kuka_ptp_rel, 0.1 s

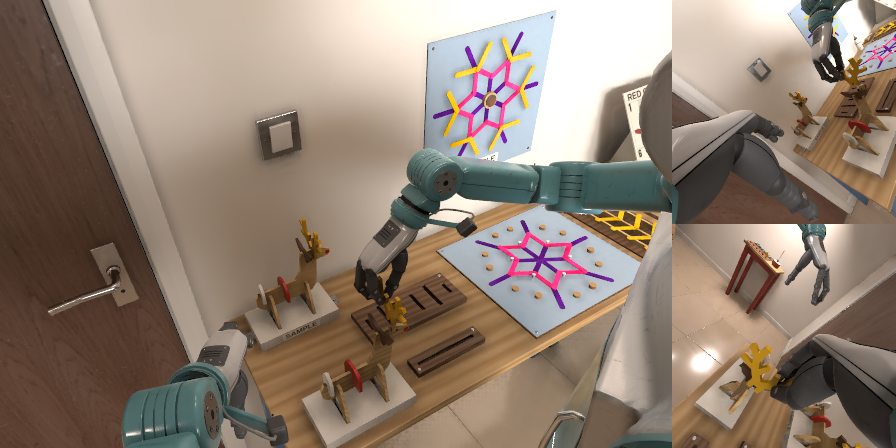R joints 53 35 -50 108 67 -73 -9, 455 -81 238, 1 2 -100, 42 91 2, 2, tips 15 37 124, 21 54 126, 4 54 126. L joints 81 65 -85 111 87 -34 -6, 496 197 287, 17 -19 -97, -62 74 -26, 96, tips 15 12 123, 21 -106 124, 4 -106 125. Torso joints 384. Base. Camera 131 407 833, 52 -61 -60, -80 -60 -7

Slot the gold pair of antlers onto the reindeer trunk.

R: PTP_REL {A1 -0.11, A2 0.02, A3 -0.03, A4 -0.04, A5 -0.06, A6 0.11, A7 -0.08}
R: GRIP(0.0)
